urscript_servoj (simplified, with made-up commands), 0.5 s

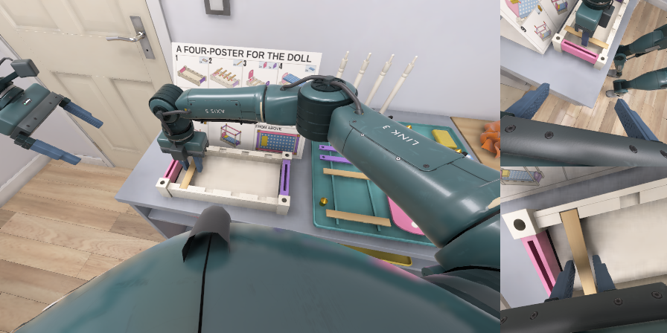R joints 81 -7 -95 61 -96 83 87, 473 96 42, -1 0 -100, -31 -95 1, 30. L joints 94 64 -96 81 -53 82 98, 485 311 172, -6 -57 -82, -99 11 0, 107. Torso joints 391. Base. Head -9 52. Camera 103 -12 491, 61 -10 -79, -16 -99 0
right: servoj([1.4053, -0.1179, -1.6591, 1.0714, -1.6734, 1.4405, 1.5214])
right: rq_move(186)
left: servoj([1.6365, 1.1129, -1.6755, 1.4110, -0.9298, 1.4292, 1.7023])
left: rq_move(6)
set_torso([0.391])
set_base([0.000, 0.000, 0.0000])
set_head([-0.1572, 0.9107])

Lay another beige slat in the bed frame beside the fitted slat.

right: servoj([1.4558, 0.0051, -1.6380, 1.2472, -1.6502, 1.4779, 1.4593])
left: servoj([1.6371, 1.1120, -1.6756, 1.4116, -0.9304, 1.4287, 1.7039])
set_base([0.000, 0.000, 0.0002])
